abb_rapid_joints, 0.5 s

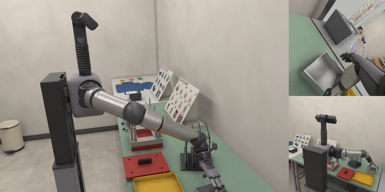R joints 85 54 61 61 -117 -63 106, 536 -478 843, 0 0 -100, 15 -99 0, 81, tips 13 -26 94, 17 105 94, 3 105 95, -11 106 91. Torso joints 821. Base. Camera 158 -1248 1503, 15 94 -29, 98 -17 -6
MoveAbsJ [84.8,54.2,60.6,61.2,-117.4,-63.3,106.1], vmax, fine, tool0;
g_MoveTo 80.6;
Set_thumb [12.5,-25.9,93.9];
Set_index [17.5,104.8,94.3];
Set_middle [3.2,105.1,95.1];
Set_ring [-10.6,106.1,91.4];
Set_torso [821.0];
Set_base [0.0,0.0,0.0];

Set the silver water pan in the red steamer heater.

MoveAbsJ [82.2,52.3,60.2,58.1,-116.8,-60.8,106.6], vmax, fine, tool0;
Set_thumb [12.6,-26.1,93.5];
Set_index [17.4,105.0,94.1];
Set_middle [3.2,104.6,95.3];
Set_ring [-10.6,107.0,90.7];
Set_base [-0.1,0.1,0.0];
